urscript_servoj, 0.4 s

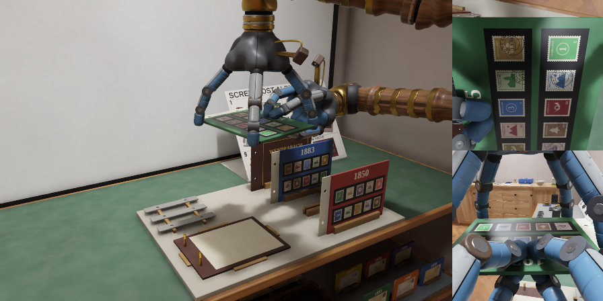R joints 63 17 -76 81 106 -89 40, 537 -1 290, -17 99 0, 70 12 -71, 5, tips 0 -12 177, 11 -1 177, -1 12 177, -12 1 177. L joints -88 53 96 117 -54 -100 -63, 523 52 292, 2 1 -100, -82 58 -1, 195, tips 0 118 173, 115 -1 175, 1 -115 175, -116 1 174. Torso joints 555. Base. Camera -116 474 506, 82 -45 -34, -49 -87 -2
servoj([1.0967, 0.2889, -1.3248, 1.4138, 1.8490, -1.5458, 0.7019]) # right
rq_move(249) # right
set_thumb([0.000, -0.012, 0.177]) # right
set_index([0.011, -0.001, 0.177]) # right
set_middle([-0.001, 0.012, 0.177]) # right
set_ring([-0.012, 0.001, 0.177]) # right
servoj([-1.5289, 0.9289, 1.6840, 2.0410, -0.9466, -1.7373, -1.1018]) # left
rq_move(0) # left
set_thumb([0.000, 0.118, 0.173]) # left
set_index([0.115, -0.001, 0.175]) # left
set_middle([0.001, -0.115, 0.175]) # left
set_ring([-0.116, 0.001, 0.174]) # left
set_torso([0.555])
set_base([0.000, 0.000, 0.0000])

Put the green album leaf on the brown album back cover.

servoj([1.0996, 0.2923, -1.3208, 1.4101, 1.8531, -1.5540, 0.7001]) # right
rq_move(227) # right
set_thumb([0.000, -0.023, 0.178]) # right
set_index([0.022, -0.001, 0.178]) # right
set_middle([0.000, 0.022, 0.178]) # right
set_ring([-0.022, 0.001, 0.178]) # right
servoj([-1.5295, 0.9285, 1.6841, 2.0394, -0.9474, -1.7363, -1.1000]) # left
set_thumb([0.000, 0.111, 0.176]) # left
set_index([0.105, 0.002, 0.179]) # left
set_middle([-0.001, -0.105, 0.179]) # left
set_ring([-0.106, 0.000, 0.178]) # left
set_base([0.000, 0.000, -0.0002])
